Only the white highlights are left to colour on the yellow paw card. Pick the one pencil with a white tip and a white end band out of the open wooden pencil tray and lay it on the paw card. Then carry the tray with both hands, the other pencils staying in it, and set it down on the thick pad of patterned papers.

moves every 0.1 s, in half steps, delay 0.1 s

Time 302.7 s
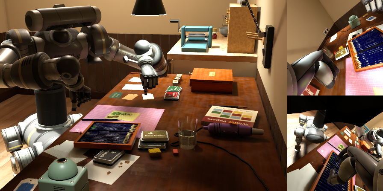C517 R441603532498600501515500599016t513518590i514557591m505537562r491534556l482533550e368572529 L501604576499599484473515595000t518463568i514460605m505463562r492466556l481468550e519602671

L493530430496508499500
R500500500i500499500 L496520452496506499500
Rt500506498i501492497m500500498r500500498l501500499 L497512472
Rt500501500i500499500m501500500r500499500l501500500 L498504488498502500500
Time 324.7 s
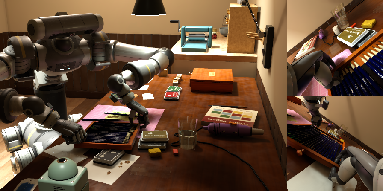C517 R441631520522596516597481484005t514525590i515548591m505536562r492534556l482533550e333592533 L495635560496599489401498513002t514474590i515453592m505464562r492466556l482467550e522578629

Lt501490497i501507495m500500498r500500498l500500498
Ri500497500 Lt502485494i503511492m500500497
Rt501506498i501495497m500500499r500500499l500500499 Lt502486493i503512492r500500497l501500498
Rt502512495i502491494m500500497r500500497l500500498 Lt502486493i503513492m500500497l501499498
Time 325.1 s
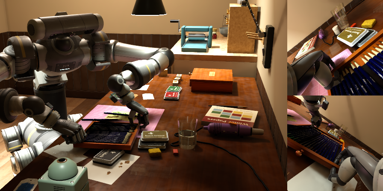C517 R442631520522596516597481484004t514524590i516545592m505536562r492534556l482533550e333592533 L494635560496599489401498513001t515472590i516454591m505464560r492466554l482467548e522578629

Rt502515493i503489492l501500498 Lr500500498
Rm500500497l501501498 Lm500500497r500500498l500500498
Rt502514493i503487492m500500497r500500498l501501498 Li503513491r500500498l500500498
Rr500500498
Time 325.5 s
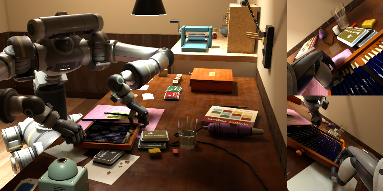C517 R441631520522596516597481484001t514526590i516545591m505536559r492534553l483533547e333592533 L494635560497599489401498513001t515472590i516455592m505464557r492466551l482466546e522578629

Rm500500497r500500498l500500498 Lm500500498r500500498l500500498
L500500498
R500502500502500502500t502514493m500500497r500500498l500500498 L500498498502500500500
R500500500504500501500 L500496498504500501500m500499498r500499498l500499499
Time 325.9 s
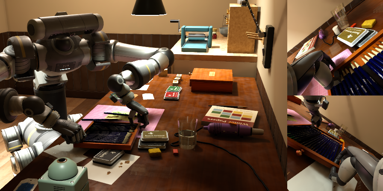C517 R441631520521596516597481484001t514526590i516545591m506536555r492534551l482534545e333592533 L494635560497599489401498513001t515472590i516455592m505463555r492467549l482466544e522578629

R502498500508498501500 L500490498507500503500
R502494500510498500500m500501499r500501498l500501499 L500484498509500503500
R502486498511500502500 L500476498511500502500e496478490
R502480500511500502500 L500470500511500502500
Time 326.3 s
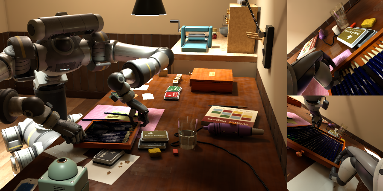C517 R441631520520595522597484484002t514526591i516544592m506537553r492534549l482534544e334592533 L495632560495600495401496513001t515472590i516455592m505463553r492466548l482465543e522577628

R505476503508500501500 L505468503511500502500t502486492r499499499l500499499
R511474508506502501500t502515492r499501499l500501499 L511468506509500503500
R523472515504502501500 L524470512
R534474525e526486488 L537474518502502502500
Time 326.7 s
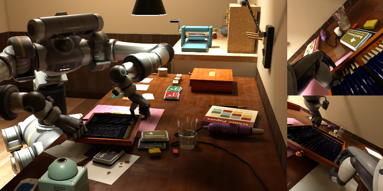C517 R443626521519594528597486482002t514526591i516544592m506537553r492535547l482535543e336591532 L496625561494600501401494513001t515472590i516454592m505463553r491465547l482465543e522572627

R548482533500502500500e536488486 L551480526
R559486539500504500500e544496487 L560486533500504500500
R566490546500504500500e555500487 L569490537
R569494548500504500500e561500488 L573494541500504500500
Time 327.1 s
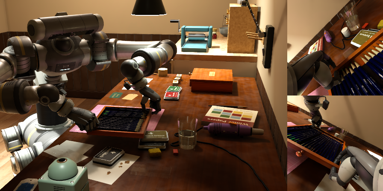C517 R454622529519594528597487480002t514526591i516544592m506537553r491536547l482536543e344589529 L508622568494600502401493515001t514472590i516454592m505463553r491465547l482464542e526570638

R570496547500504498500e563500492 L575496540500504500500
R571496549500504498500 L575496540500504500500
R570494547500504500500 L575494540500504500500
R570494547500504500500 L575496538
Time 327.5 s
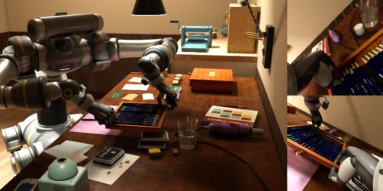C517 R470621539520594528596487477002t514526591i516544592m506537553r491536547l482536543e358589527 L525621577494600502402494518001t514472590i516454592m505463553r491465547l482464542e529570655

R570496547500504500500 L575496538500502500500e499498559
R570496545500504500500 L573496539500504500500e497496557
R572494543 L575494536500504500500e496500549
R573498541500502498500 L576496534e496502539
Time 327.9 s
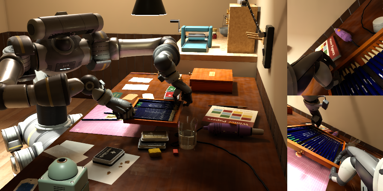C517 R485620550520594527596487474002t514526591i516544592m506537553r491536547l482536543e375590528 L542620585494600502402494520001t514472590i516454592m505463553r491465547l482464542e528570668

R575500536500504498500 L578498530500502500500
R576498534e578494522 L579498528
R578494532498502500500 L579498528500502500500
R578498532 L579498528500502500500
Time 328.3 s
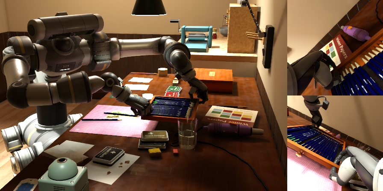C517 R502620558521594527595487473002t514526591i516544592m506537553r491536547l482536543e392590532 L559620592494600502403494522001t514472590i516454592m505463553r491465547l482464542e528571676

R578502530500502500500 L579500526500502500500
R578500530500502498500 L579500526
R578498532500502498500e572480545 L579498526500502500500
R576498530e571466549 L579498526
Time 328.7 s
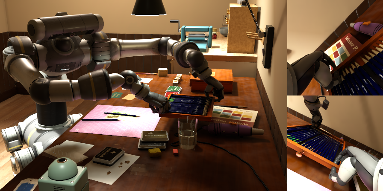C517 R520620565521594527595487471002t514526591i516544592m506537553r491536547l482536543e409589541 L577620599494600502403493523001t514472590i516454592m505463553r491465547l482464542e527572677

R576498528500502498500e570474556 L577498524
R569498527 L571498523500502500500
R558500523500502500500 L560500519
R545498517 L547498515e503494481
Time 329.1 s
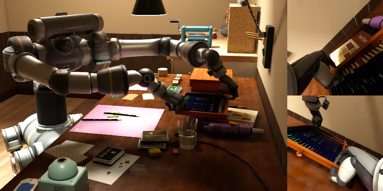C517 R536620571521594527595487470002t514526591i516544592m506537553r491536547l482536543e424584553 L594620604493600502403493525001t515472590i516454592m505463553r491465547l482464542e528572675

R530498511 L532496509
R519498507498502498500 L519496505
hold
hold
